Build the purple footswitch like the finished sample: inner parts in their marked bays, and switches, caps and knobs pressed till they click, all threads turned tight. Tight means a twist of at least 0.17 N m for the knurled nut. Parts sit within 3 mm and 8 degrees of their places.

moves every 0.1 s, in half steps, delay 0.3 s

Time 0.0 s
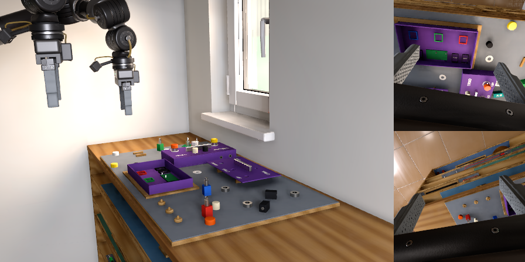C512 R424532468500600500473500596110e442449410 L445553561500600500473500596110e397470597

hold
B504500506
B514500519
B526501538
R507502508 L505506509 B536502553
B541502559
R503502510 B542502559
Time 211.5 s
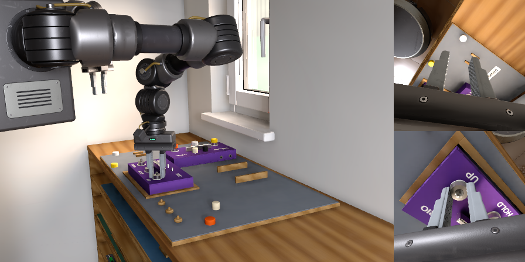C512 R469596533500600500401500515022e514503501 L408546639500600500569500572030e349462645

R499498498500396500500
R499498498500382500500
R500498500500382500500
R500500500500382500500e499486505
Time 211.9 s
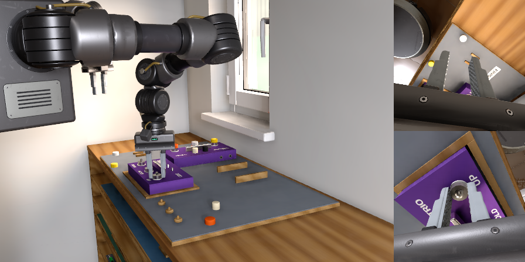C512 R469597533500600500401500484030e514502502 L408547639500600500569500572030e349462645

R500500500500380500500
R500498500500378500500
R499500498500380500500
R500500500500382500500e495490507
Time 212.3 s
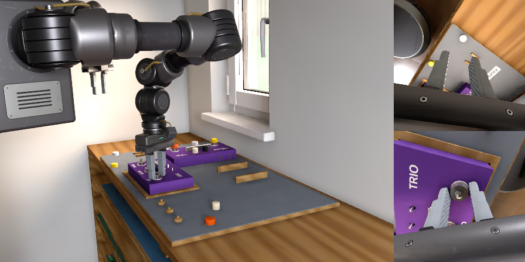C512 R469596533500600500446500416029e513500502 L408546639500600500569500572030e349462645

R500500500500382500500
R500498500500380500500
R500498500500382500500e499484503
R500500500500380500500
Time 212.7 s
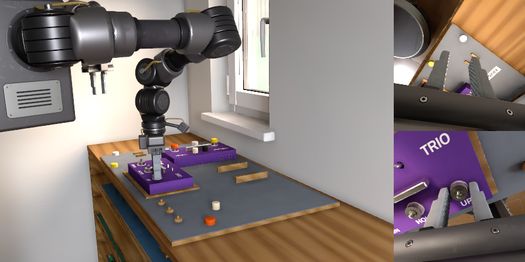C512 R469596533500600500528500404029e513498503 L408546639500600500569500572030e349462645

R500500500500380500500
R500500500500380500500
R500500500500382500500e499486503
R500500500501382502500
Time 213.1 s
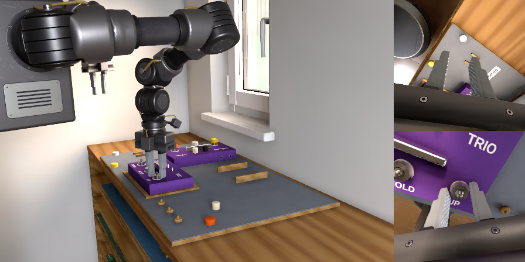C512 R469596533500600500590500457029e512495504 L408546639500600500569500572030e349462645

R500498500500380500500
R499500498500380500500
R499500498500380500500e498488504
R500500500500382500500
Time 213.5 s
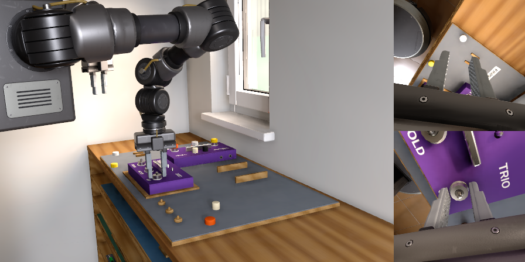C512 R469596533500600500592500539029e511493505 L408546639500600500569500572030e349462645

R500500500500380500500
R500500500500380500500e496488505
R500500500500380500500
R500498500500380500500
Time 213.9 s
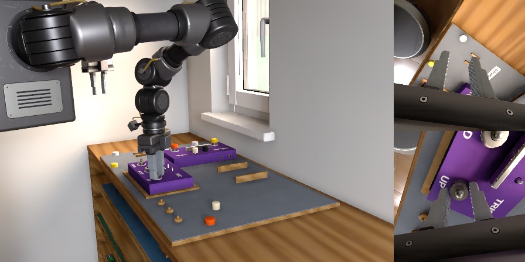C512 R469596533501600500532500595029e511491506 L408546639500600500569500572030e349462645

R500498500498406501500
R502500499500452500500
hold
hold
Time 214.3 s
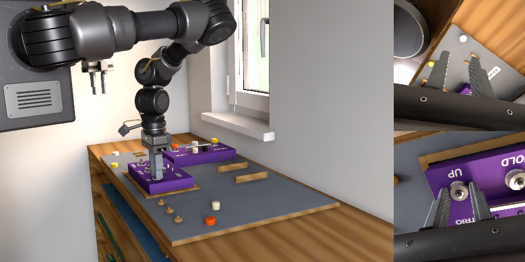C512 R469596533500600500446500584029e510489507 L408546639500600500569500572030e349462645

hold
R500500500500542500471e500500500
R500500500500586500500
R500500500500606500500
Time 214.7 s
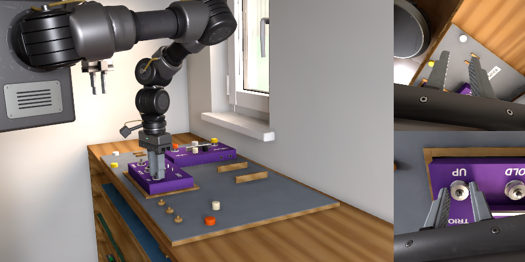C512 R469596533500600500441500580029e510489507 L408546639500600500569500572030e349462645

R500500500500608500500e502506499
R500500500500608500500
R500500500500604500500
R500500500500580500500
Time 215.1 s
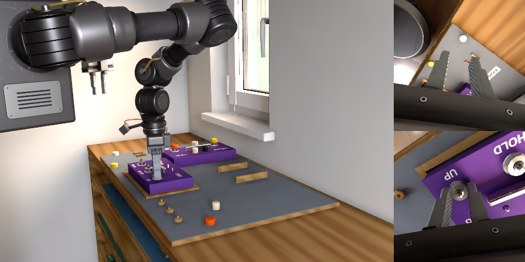C512 R469596533500600500494500600024e510490506 L408546639500600500569500572030e349462645

R500500500500554500500
R500498500500540500500
R500498500500536500500
R500498500500536500500e500496500
